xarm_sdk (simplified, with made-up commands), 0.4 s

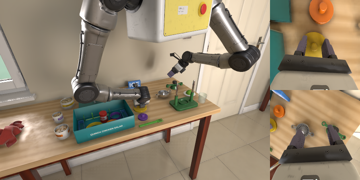R 237 -342 161, 61 21 -77, 32 -95 0, 70. L 231 -14 33, 57 -28 -77, -44 -90 0, 46. Base. Camera -414 491 568, 71 -52 -46, -61 -79 -5
right.set_servo_cartesian([237.3, -341.7, 161.1, -179.8, -39.8, 18.7])
right.set_gripper_position(634)
left.set_servo_cartesian([230.5, -13.9, 33.5, -179.8, -39.6, -26.4])
left.set_gripper_position(418)
base.move(0.0, 0.0, 0.0)

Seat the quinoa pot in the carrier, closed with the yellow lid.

right.set_servo_cartesian([237.4, -341.6, 161.1, -179.8, -39.8, 18.7])
left.set_servo_cartesian([230.6, -13.8, 33.7, -179.8, -39.6, -26.4])
left.set_gripper_position(119)
base.move(0.1, 0.1, 0.0)
